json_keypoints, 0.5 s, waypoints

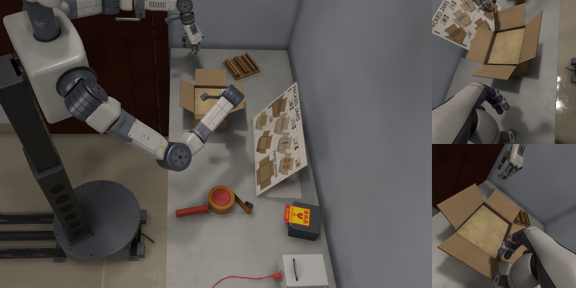R 607 -182 206, 0 0 -100, 50 87 0, 31, tips 15 24 124, 24 70 126, 6 69 125, -10 41 66, -21 39 59. L 656 210 202, -7 28 -96, -25 92 29, 34, tips 15 -23 125, 23 -71 125, 6 -72 125, -10 -40 66, -21 -39 59. Base. Camera -82 -1091 1550, 35 47 -81, 85 -52 7
{"right": {"points": [607.1, -181.6, 325.5, 594.2, -203.9, 205.6, 619.5, -160.1, 205.5], "thumb": [15.0, 23.8, 124.4], "index": [23.5, 69.6, 125.7], "middle": [6.3, 69.2, 125.2], "ring": [-10.0, 40.7, 66.4], "little": [-21.1, 39.5, 59.4]}, "left": {"points": [664.8, 176.6, 317.2, 649.3, 235.1, 210.1, 662.6, 185.5, 194.5], "thumb": [14.7, -22.7, 124.9], "index": [23.2, -70.9, 124.8], "middle": [5.7, -71.7, 124.7], "ring": [-9.7, -40.4, 65.8], "little": [-21.5, -39.3, 59.3]}, "base": [0.0, 0.0, 0.000]}

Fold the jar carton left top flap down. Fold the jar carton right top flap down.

{"right": {"points": [607.0, -181.8, 325.2, 594.3, -203.9, 205.3, 619.6, -160.2, 205.2], "thumb": [15.0, 23.7, 124.3], "index": [24.3, 70.1, 125.7], "middle": [6.3, 69.1, 125.2], "ring": [-10.0, 40.6, 65.9], "little": [-20.8, 39.5, 59.5]}, "left": {"points": [665.2, 176.4, 317.1, 649.6, 235.1, 210.2, 662.9, 185.6, 194.5], "thumb": [14.6, -22.1, 124.4], "middle": [5.8, -72.3, 125.2], "ring": [-9.8, -40.5, 65.2], "little": [-21.3, -39.3, 59.4]}, "base": [0.1, 0.0, 0.015]}
